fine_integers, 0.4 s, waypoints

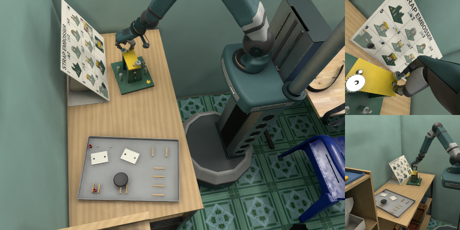R 534 -274 154, -5 -20 -98, 97 -26 0, 17, tips 16 26 124, 15 72 126, 7 44 74. Base. Camera 581 617 1083, -17 -46 -87, -97 21 8
53384,-27382,15363,23807,18288,-2516,1724,1576,2571,12445,1515,7227,12602,665,4363,7394,0,0,0

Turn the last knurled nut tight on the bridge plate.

55845,-24561,15353,23178,19034,-2446,1549,1544,2526,12448,1493,6813,12555,662,4371,7392,-26,0,-21
